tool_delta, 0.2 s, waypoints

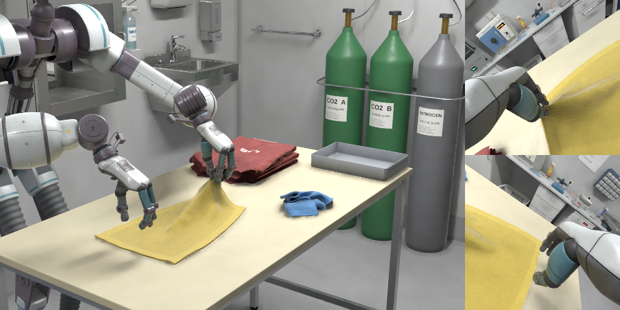R -255 669 1624, 2 100 -2, 81 -3 -58, 57, tips 21 19 153, 30 97 155, 6 95 154. L -45 661 1934, 1 100 0, -83 1 56, 0, tips 21 -44 154, 30 -64 155, 6 -62 154. Base. Camera 764, 0 29 96, 100 0 0

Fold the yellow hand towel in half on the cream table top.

R504499508501499500501t501500500i500500500m500501500 L500500500t502479493i499515494m501505498 B500500500
